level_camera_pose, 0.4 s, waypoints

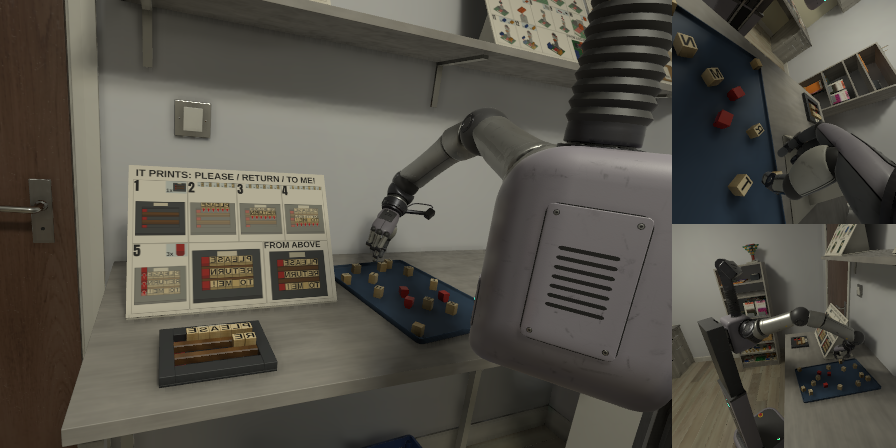R 134 294 945, -16 99 6, -42 -1 -91, 15, tips 13 20 104, 13 59 105, 6 36 62, -8 34 55. Base. Camera 379, 2 23 97, 99 -10 0
R534574486484599506458499409015t500500500i500500500m500500500r500500500 B500500500

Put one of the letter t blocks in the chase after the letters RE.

R535575491485599508455500411015t500501499
